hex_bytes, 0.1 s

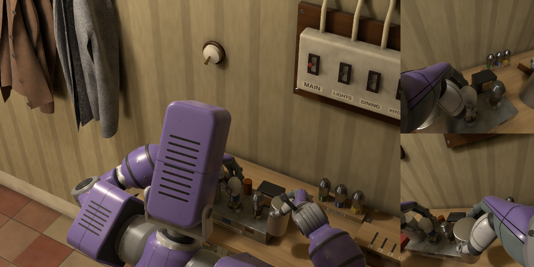R 168 1355 1306, -57 71 43, 60 0 80, 50, tips 16 14 124, 21 77 125, 4 79 125, -12 74 121. L 44 1397 1437, 39 87 -31, -63 1 -78, 31, tips 16 -25 124, 21 -71 125, 3 -71 124, -12 -66 122. Base. Camera 2335, -3 64 77, 100 4 0

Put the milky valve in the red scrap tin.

800800800800800800A508008008008008008008008008008008008008138017DF800800800D40800800800800800800800800800800800800800800800
